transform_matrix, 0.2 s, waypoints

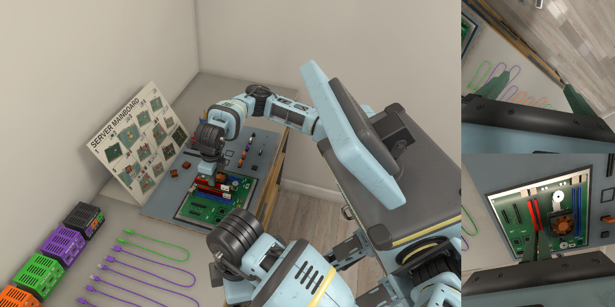R 509 -264 119, 0 0 -100, -50 -87 0, 5. L 526 200 299, 0 0 -100, 0 100 0, 110. Base. Camera 585 462 947, -14 -71 -69, -98 18 0
right matrix: 0.868 -0.496 0.000 0.509 -0.496 -0.868 -0.003 -0.264 0.002 0.003 -1.000 0.119; gripper: 0.005
left matrix: -1.000 0.000 -0.001 0.526 0.000 1.000 0.001 0.200 0.001 0.001 -1.000 0.299; gripper: 0.110
base: 0.000 0.000 0.000

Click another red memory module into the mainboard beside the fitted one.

right matrix: 0.869 -0.495 0.001 0.509 -0.495 -0.869 0.000 -0.258 0.001 0.000 -1.000 0.088; gripper: 0.000
left matrix: -1.000 0.000 -0.001 0.526 0.000 1.000 0.000 0.199 0.001 0.000 -1.000 0.300
